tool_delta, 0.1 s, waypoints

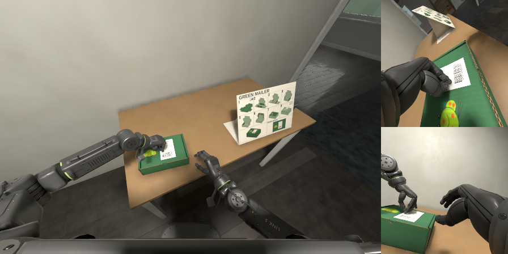R 30 507 253, -65 52 56, 0 -73 68, 27, tips 13 19 105, 20 59 105, 5 59 105, -9 33 55, -18 32 49. L -147 574 344, 7 100 6, -82 9 -57, 0, tips 9 -36 101, 19 -39 104, 2 -42 105, -11 -42 102, -23 -75 92. Base. Head 0 49. Camera 662, 0 75 66, 100 0 0

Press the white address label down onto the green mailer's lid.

R500500500500499500501t500500500i500500500m499500500r500500500l501500499 L534513501500501502501t499500499i501498501m500500500r500499500l500500500 B500501500 E500500
